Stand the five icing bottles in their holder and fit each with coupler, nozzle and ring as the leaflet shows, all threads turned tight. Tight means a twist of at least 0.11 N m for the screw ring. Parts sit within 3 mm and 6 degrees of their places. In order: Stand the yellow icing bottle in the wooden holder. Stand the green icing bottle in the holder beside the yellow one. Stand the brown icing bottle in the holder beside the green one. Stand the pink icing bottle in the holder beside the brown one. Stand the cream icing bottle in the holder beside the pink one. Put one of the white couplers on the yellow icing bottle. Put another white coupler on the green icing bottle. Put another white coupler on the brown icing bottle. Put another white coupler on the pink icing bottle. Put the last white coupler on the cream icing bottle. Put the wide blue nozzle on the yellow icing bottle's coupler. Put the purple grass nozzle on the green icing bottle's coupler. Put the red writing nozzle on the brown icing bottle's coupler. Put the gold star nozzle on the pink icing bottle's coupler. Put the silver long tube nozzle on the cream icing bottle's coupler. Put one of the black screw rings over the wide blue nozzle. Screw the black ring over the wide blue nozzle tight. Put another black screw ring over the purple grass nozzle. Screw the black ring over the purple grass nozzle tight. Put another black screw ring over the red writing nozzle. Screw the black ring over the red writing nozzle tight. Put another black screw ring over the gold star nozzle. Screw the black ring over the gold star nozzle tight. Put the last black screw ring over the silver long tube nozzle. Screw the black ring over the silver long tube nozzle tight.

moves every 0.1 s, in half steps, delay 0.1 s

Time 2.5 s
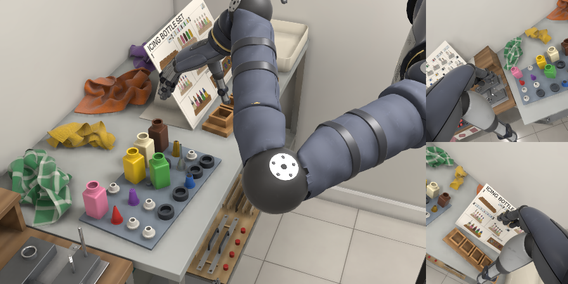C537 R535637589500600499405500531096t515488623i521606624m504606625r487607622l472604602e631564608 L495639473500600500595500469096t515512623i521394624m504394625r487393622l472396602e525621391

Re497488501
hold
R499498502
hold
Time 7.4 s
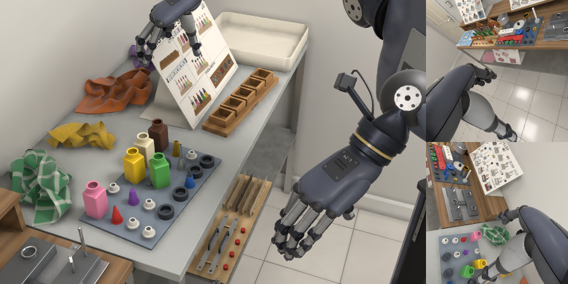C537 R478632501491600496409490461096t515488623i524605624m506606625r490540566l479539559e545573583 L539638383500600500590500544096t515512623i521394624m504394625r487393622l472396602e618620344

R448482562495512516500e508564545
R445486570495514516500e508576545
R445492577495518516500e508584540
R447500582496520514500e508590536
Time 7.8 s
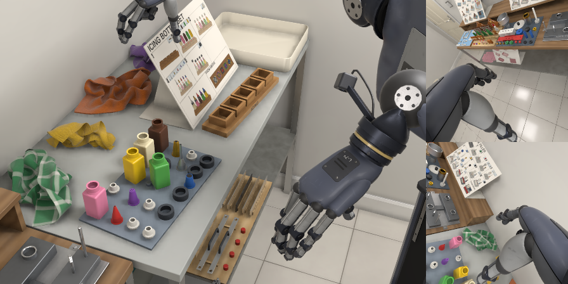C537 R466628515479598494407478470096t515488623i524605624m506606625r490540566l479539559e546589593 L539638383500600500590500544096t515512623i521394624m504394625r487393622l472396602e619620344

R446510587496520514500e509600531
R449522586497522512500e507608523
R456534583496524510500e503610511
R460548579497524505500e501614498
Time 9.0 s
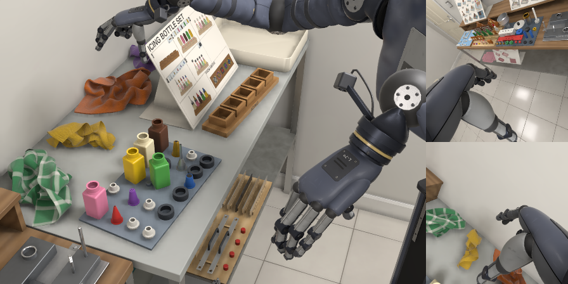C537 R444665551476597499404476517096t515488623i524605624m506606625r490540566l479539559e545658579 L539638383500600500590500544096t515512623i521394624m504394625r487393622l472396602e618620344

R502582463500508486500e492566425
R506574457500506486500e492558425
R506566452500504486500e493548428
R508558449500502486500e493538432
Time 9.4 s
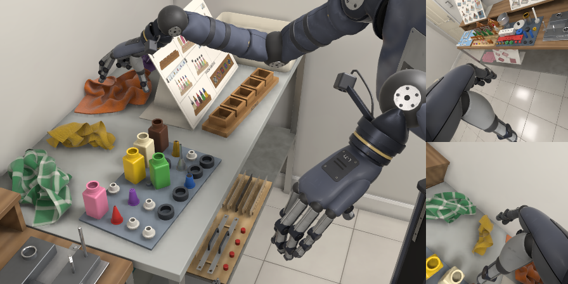C537 R445683543487599500403487523096t515488623i524605624m506606625r490540566l479539559e544671563 L539638383500600500590500544096t515512623i521394624m504394625r487393622l472396602e618620344

R510548450501502487500e494530437
R510538454500500488500e494524445
R507530458501500491500e496518453
R507522466500500493500e497514463
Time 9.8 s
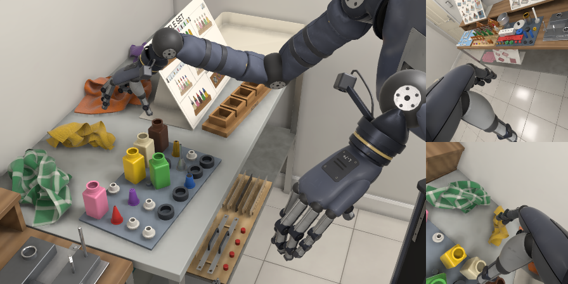C537 R447693533497600500403497523096t515488623i524605624m506606625r490540566l479539559e543677551 L539638383500600500590500544096t515512623i521394624m504394625r487393622l472396602e618620344

R506516475500498496500e498510473
R504508486e501504484
R501504494501500498500
hold
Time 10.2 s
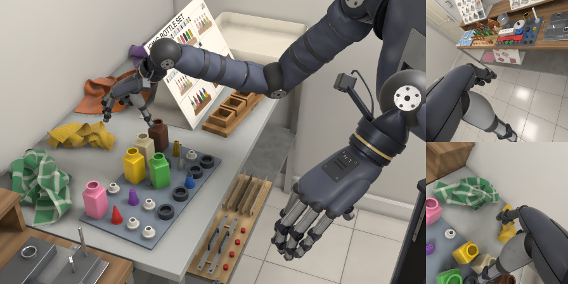C537 R448696528499600500403499523096t515488623i524605624m506606625r490540566l479539559e543678547 L539637383500600500590500544096t515512623i521394624m504394625r487393622l472396602e618620344

hold
R500502500500502500500t500502501i500497501m500498500
R501508498500506500500t500510501i500487501m500490500
R501522498500516500500t500511501i500485501m500488500
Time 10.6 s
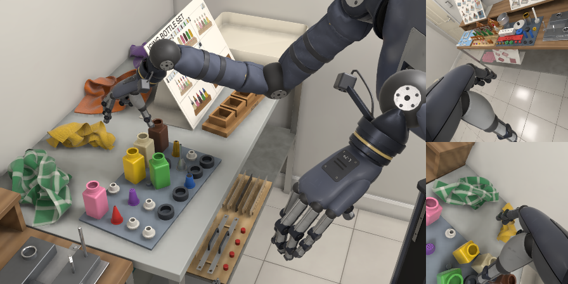C537 R448696528500600500403500525096t515491624i524601626m506603625r490540566l479539559e543678546 L539638383500600500590500544096t515512623i521394624m504394625r487393622l472396602e619620344

R501536498500526500500t500514501i500488500m500488500
R501542498500532500500t500512500i500492500m500488500
R500544500500534500500t500505500i500496500m500495500
R501544498500532500500t500505500i500496500m500495500
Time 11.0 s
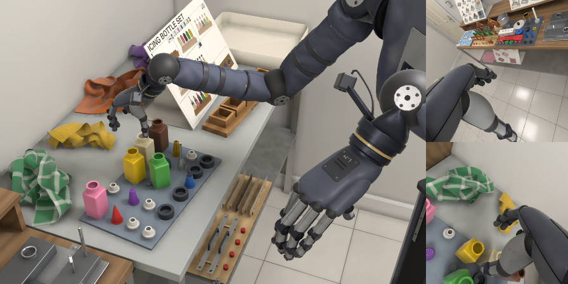C537 R449705528500600500411500546067t515506624i524587626m506589625r490540566l479539559e544680540 L539638383500600500590500544096t515512623i521394624m504394625r487393622l472396602e619620344

R501542498500530500500t500504500i500499500
R500538500500524500500t500516499i499494500m500493499r500500498l500500498
R500534500500514500500t500504500i500498500m500498500r500501500l500499500
R500520500502506501500t500498500i500501500r500500501
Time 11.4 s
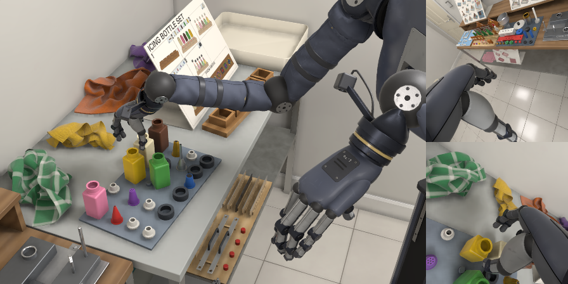C537 R448714527500600500420500560053t515516624i523583626m506584625r490540565l478539558e544681535 L539638383500600500590500544096t515512623i521394624m504394625r487393622l472396602e619620344

R500508500r500500501l500500501
Ri500502500
Rt500498500
R500502500t500504500i500497500m501496500
R500522500498502499500t500505500i500496500m501495500
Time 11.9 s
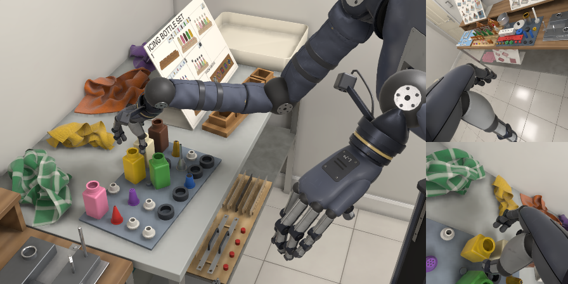C537 R448715527500600501421500561062t515509624i524585626m506585625r490540566l478539559e545682535 L539638383500600500590500544096t515512623i521394624m504394625r487393622l472396602e619620344

R500542500498504499500i500496500m500495500
R500548500t500504500i500495500m500495500
R500540500t500504500i500495500m500495500
R500528500t500504500i500495500m500495500
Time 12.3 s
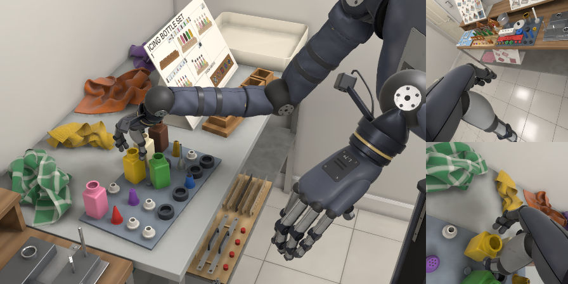C537 R448723527501600500422501562050t515514625i524580626m506579625r490540566l478539559e546682534 L539638383500600500590500544096t515512623i521394624m504394625r487393622l472396602e619620344

R500516500t500504500i500495500m500495500
R500508500t500504500i500494500m500495500
Rt499500500i500494500m500495500
Ri500499500m500499500
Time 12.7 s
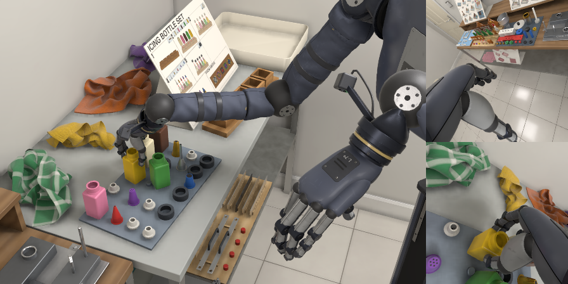C537 R448726527500600500422500562042t515517625i524574626m506574626r490540566l478539559e546683534 L539638383500600500590500544096t515512623i521394624m504394625r487393622l472396602e619620344

Rt500507499i500497499m500497499r500500499
R502498501t501515497i499495498m500495498r500500497l501500497
R502478501t502520496i499492498m500493497
R501452503m499492498r500500497
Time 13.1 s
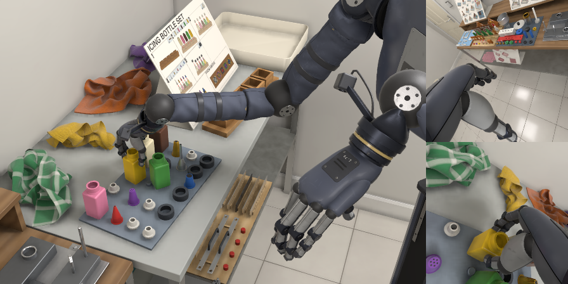C537 R449726527501600500422501562040t515519624i524573625m507573625r490540564l479539558e546683534 L539638383500600500590500544096t515512623i521394624m504394625r487393622l472396602e619620344

R505424508i499491499m499491498r500500497l501501498
R510404514l501501498
R517398522r500500497l501501498e491492525
R525406532r500500497l500500498e496492533
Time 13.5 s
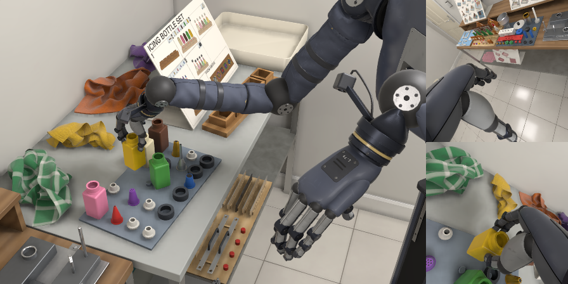C537 R450709529500600500422500562039t516519624i523573626m506572625r490540561l479540555e544681537 L539638383500600500590500544096t515512623i521394624m504394625r487393622l472396602e618620344

R534424547
R543440560500498500500t501517497r500501497l500500498
R553462570500496500500
R559480576
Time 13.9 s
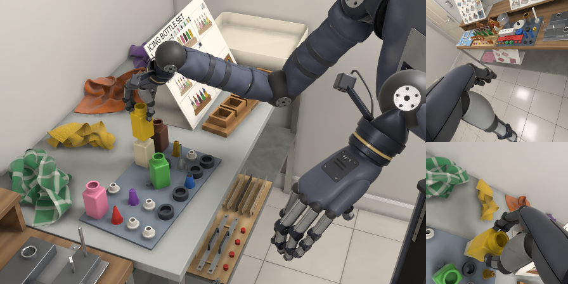C537 R458694540500600500421500562039t515519624i523573626m506572625r490541558l479540553e549682547 L539638383500600500590500544096t515512623i521394624m504394625r487393622l472396602e619620344

R563496581500498500500r499501499l500501499
R565504585500496500500
R564508587
R564510587501498498500r500501499l500501499
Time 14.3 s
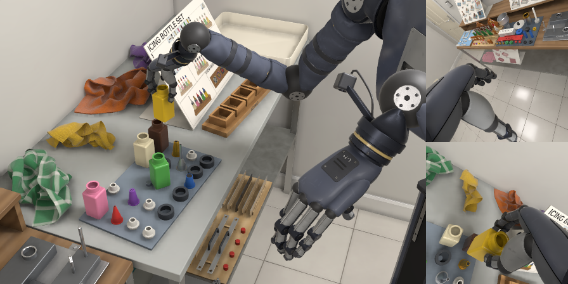C537 R472693558499600500420500560039t515519624i523573626m506572625r490542557l478541552e563684558 L539638383500600500590500544096t515512623i521394624m504394625r487393622l472396602e619620344

R565510585501496498500
R567508586
R567508586500498500500e575496535
R565510585500496500500e574492532
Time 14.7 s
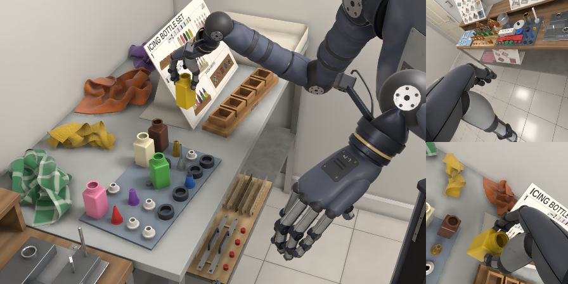C537 R486695577500600500418500558039t515519624i523573626m506572625r490542556l478542551e580684565 L539638383500600500590500544096t515512623i521394624m504394625r487393622l472396602e619620344

R564510587
R564508587501496498500
R565510585
R565510585500498500500
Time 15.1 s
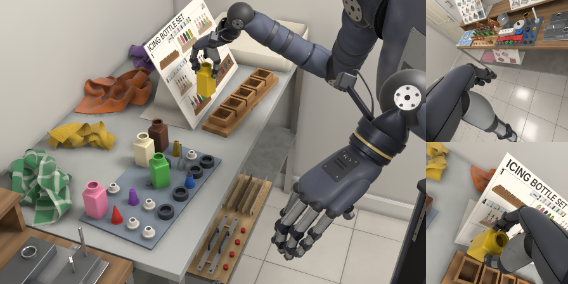C537 R500698596501600500417501555039t515519624i523573626m506572625r490542556l478542551e594682570 L539637383500600500590500544096t515512623i521394624m504394625r487393622l472396602e618620344

R565508585500496500500
R567508586
R567510586502498501500
R565510585502496501500
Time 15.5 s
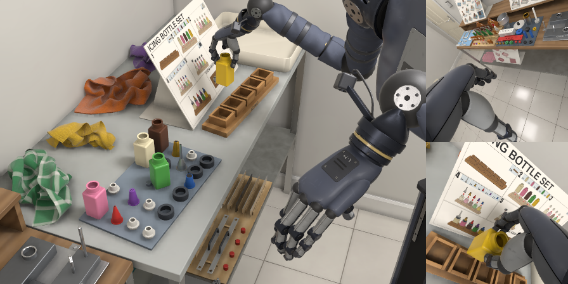C537 R515700615500600500415501553039t515519624i523573626m506572625r490542556l478542551e605678573 L539637383500600500590500544096t515512623i521394624m504394625r487393622l472396602e618620344

R565508585t500517496r500501500
R565508585500498500500
R565512585500498500500
R565514585500496500500
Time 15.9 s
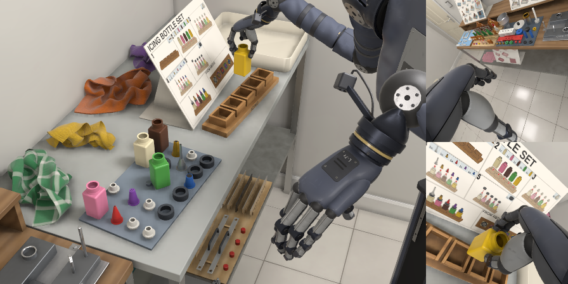C537 R529702633500600500414500551039t515519624i523573626m506572626r490543556l478542551e612673576 L539638383500600500590500544096t515512623i521394624m504394625r487393622l472396602e618620344

R562520583
R557526575
R542534554
R525534532
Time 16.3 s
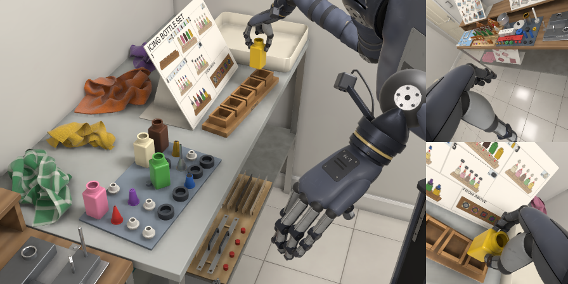C537 R542708651500600499413500550039t515519624i523573626m506572626r490543556l478542551e613669580 L539637383500600500590500544096t515512623i521394624m504394625r487393622l472396602e618620344

R510520514501498498500
R502506504
hold
hold
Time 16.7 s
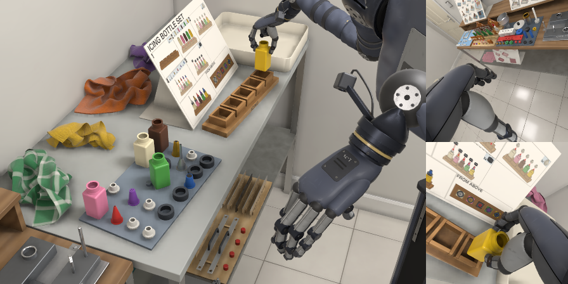C537 R544712654500600500413500549039t515519624i523573626m506573626r490543556l478542551e613669581 L539638383500600500590500544096t515512623i521394624m504394625r487393622l472396602e618620344

hold
hold
R500510496502502501500
R501524491503502502500
R501530491
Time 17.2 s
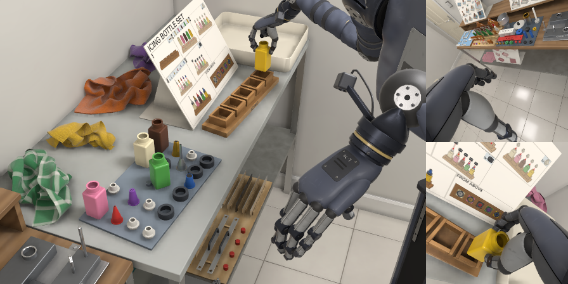C537 R544713653500600501413500550039t515519624i523573626m506573626r490543556l478542551e613670579 L539637383500600500590500544096t515512623i521394624m504394625r487393622l472396602e618620344

R500530496
R498528499
R500526500
R500522500
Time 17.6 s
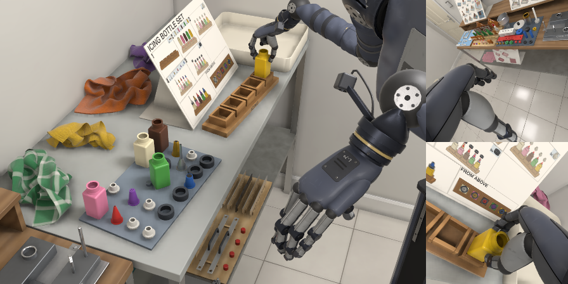C537 R544720652500600501413499550039t515519624i523573626m506573626r490543556l478542551e612672577 L539637383500600500590500544096t515512623i521394624m504394625r487393622l472396602e618620344

R501516498
R500510500
R500506500
hold
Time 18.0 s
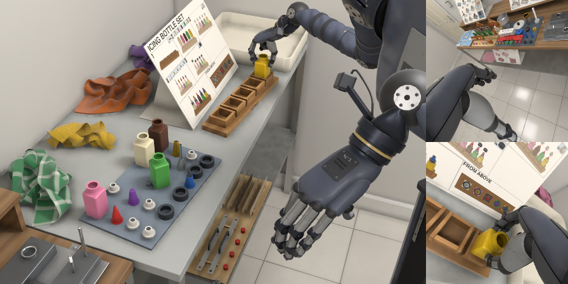C537 R544723652499600501413499550039t515519624i523572626m506572626r490543556l478542551e611673577 L539637383500600500590500544096t515512623i521394624m504394625r487393622l472396602e618620344

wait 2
R500500500t501509499i500496499m500495499
R500498500t500501500i500501500m500500501
Rt500499500i500502500m500502500
Rt500498500i500503500m500503500
Rt500497500i500504500m500504499
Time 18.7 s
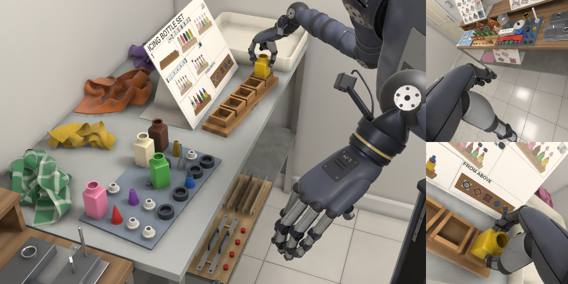C537 R544723652500600501413499550042t514517624i523574626m506574626r490543556l478542551e611673577 L539638383500600500590500544096t515512623i521394624m504394625r487393622l472396602e618620344

Rt500492500i500508500m500508500r500499502l500499501
Rt500490500i500510500m500510500r500500504l501497503
R500496500t501494500i500507500r500499503l500499504
R501478498r500498506l500499503
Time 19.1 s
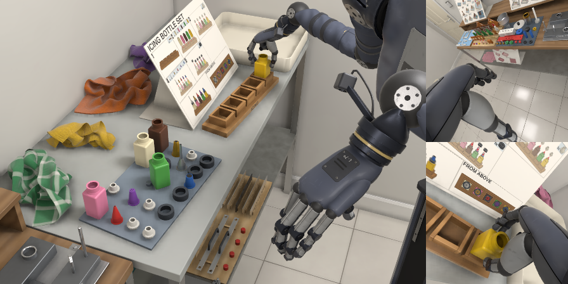C537 R544723652500600501413499550060t514509624i523583626m506583626r490542559l478540553e611673577 L539638383500600500590500544096t515512623i521394624m504394625r487393622l472396602e618620344

R498454496r500498505l500501504
R493428489r500500504l501499505
R486412477r500500502l501499504
R478414460500494500500r500500502
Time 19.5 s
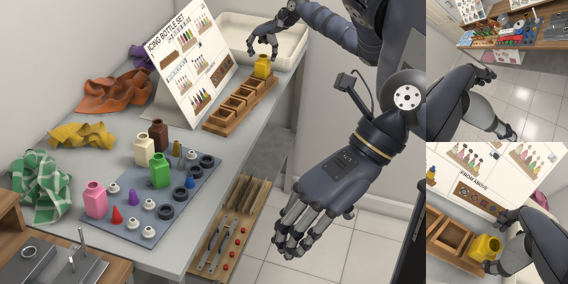C537 R543711650499600502413499550062t515508624i523585626m506585626r490541564l479540558e615670579 L539637383500600500590500544096t515512623i521394624m504394625r487393622l472396602e618620344

R470426446500488500500
R459444430499484502500
R452460418497482501500
R449476412498480499500e490512494
